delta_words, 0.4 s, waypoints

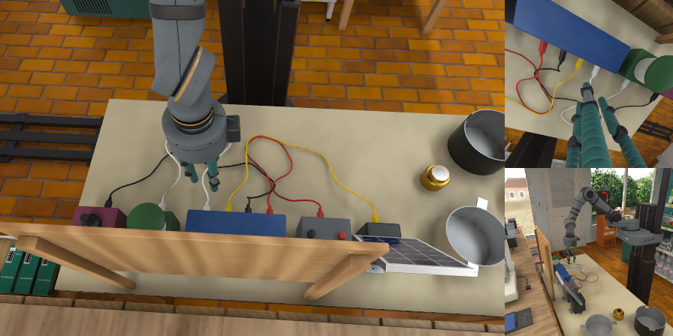R -92 648 296, -1 100 -5, -43 -5 -90, 38. Base. Camera 776, 0 90 44, 100 0 0

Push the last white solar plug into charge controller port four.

R right 2 up 76 away 76 tipaway 0 open 53 B500500500
